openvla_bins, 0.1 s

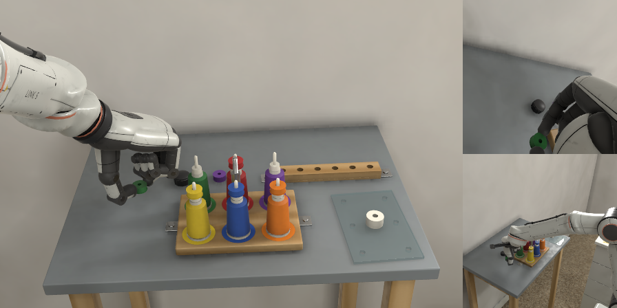R -150 64 966, 6 82 56, 65 -46 61, 8, tips 25 45 154, 25 86 156, 9 62 93, -14 59 82, -30 58 75. Camera 627, -5 -83 -55

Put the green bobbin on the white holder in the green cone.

136 116 119 128 123 124 0 128 128 128 128 128 128 128 129 127 127 129 128 128 128 128
